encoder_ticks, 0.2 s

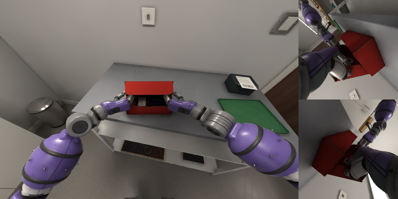R joints 41 54 -36 125 27 -10 -74, 520 -103 114, 99 15 0, -15 98 -13, 0, tips 16 39 123, 22 52 125, 3 50 124, -12 52 120. L joints 27 30 -11 126 65 -32 -126, 519 105 117, 99 -13 0, 13 98 13, 0, tips 17 -41 122, 22 -53 125, 4 -53 123, -12 -51 120. Torso joints 386. Base. Head 0 48. Camera 179 0 443, 67 0 -74, 0 -100 0
2517,2663,1634,3474,2360,1936,1205,0,16,39,123,22,52,125,3,50,124,-12,52,120,2353,2394,1926,3482,2787,1687,613,0,17,-41,122,22,-53,125,4,-53,123,-12,-51,120,386,0,0,2048,2048,2595

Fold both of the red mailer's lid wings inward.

2521,2662,1631,3472,2361,1932,1205,0,17,64,112,19,32,115,4,45,121,-12,52,120,2355,2393,1924,3479,2782,1682,617,0,17,-40,122,23,-53,125,4,-54,123,-12,-52,120,386,0,0,2048,2047,2595
